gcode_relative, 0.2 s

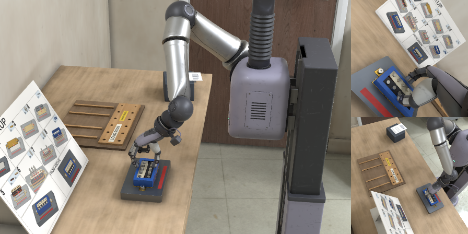R 355 138 916, 0 0 -100, 100 -1 0, 37, tips 13 16 104, 20 65 105, 5 65 105, -9 34 55. Base. Camera 120 1548 1809, 9 -88 -46, -99 -11 1

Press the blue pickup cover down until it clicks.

G91 G1 X-0.4 Y0.4 Z-1.3 A0.0 B0.0 C0.0 S39.7
